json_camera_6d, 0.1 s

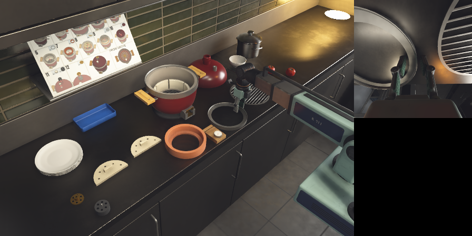R 331 -56 1615, 0 76 65, 75 -43 51, 36. Base. Camera 1028, 0 -76 -65
{"arm": {"position": [0.331, -0.056, 1.615], "rotation": [-0.667, -0.487, 0.564, 0.745, -0.432, 0.508], "gripper": 0.036}, "base": [0.000, 0.000, 0.000]}

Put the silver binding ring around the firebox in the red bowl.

{"arm": {"position": [0.331, -0.055, 1.615], "rotation": [-0.664, -0.489, 0.566, 0.748, -0.430, 0.506], "gripper": 0.036}, "base": [0.000, 0.000, 0.000]}
